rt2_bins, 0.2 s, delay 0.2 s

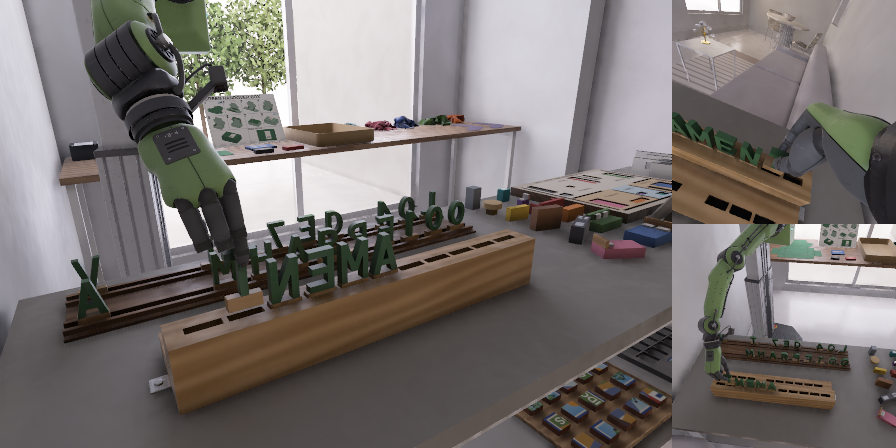R 80 -826 155, 25 7 -97, 15 -99 -3, 2, tips 15 34 125, 16 59 125, 7 43 72, -10 40 64. Base. Camera 49 -1249 321, 30 90 -32, 94 -33 -3

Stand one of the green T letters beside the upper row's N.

0 128 129 116 128 128 128 255 128 128 128 128 128 128 128 128 128 128 128 128 128 128 128
